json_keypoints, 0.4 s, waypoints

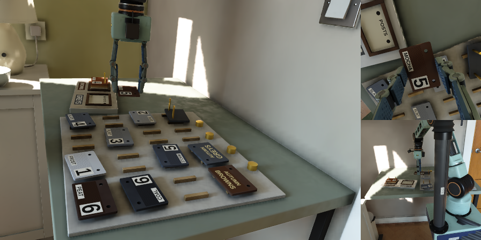R 491 154 93, 0 0 -100, 96 -28 0, 55. Base. Camera 195 -588 319, 50 78 -37, 86 -50 11
{"arm": {"points": [491.5, 154.3, 212.9, 455.4, 164.6, 92.9, 527.3, 143.8, 92.8]}, "base": [0.0, 0.0, 0.000]}

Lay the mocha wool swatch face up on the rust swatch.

{"arm": {"points": [484.2, 318.5, 212.9, 451.8, 328.6, 92.7, 518.0, 308.9, 93.1]}}
